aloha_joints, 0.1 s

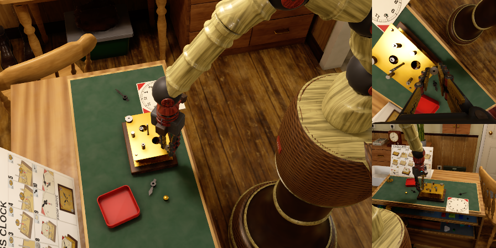R joints -4 22 37 90 1 31 -58, 580 41 113, 0 0 -100, -88 48 0, 23. Torso joints 385. Base. Camera 556 718 1220, -3 -57 -82, -100 1 3
[-0.070, 0.380, 0.648, 1.567, 0.010, 0.544, -1.007, 0.17, 0.385, 0.000, 0.000, 0.000]

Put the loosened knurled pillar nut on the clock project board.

[-0.072, 0.383, 0.647, 1.563, 0.005, 0.549, -1.533, 0.10, 0.385, 0.000, 0.000, 0.000]
